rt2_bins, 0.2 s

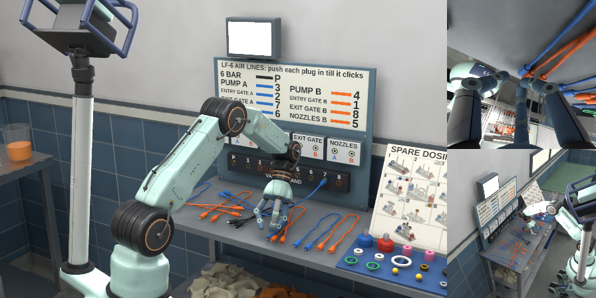R 432 -26 900, -54 -19 -82, 26 -97 6, 16, tips 0 -32 146, 6 2 146, -8 4 147. Base. Camera -728 -995 1677, 67 67 -32, 70 -71 -3

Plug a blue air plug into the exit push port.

0 129 126 120 127 129 117 229 128 128 128 128 128 128 128 128 128 128 128 128
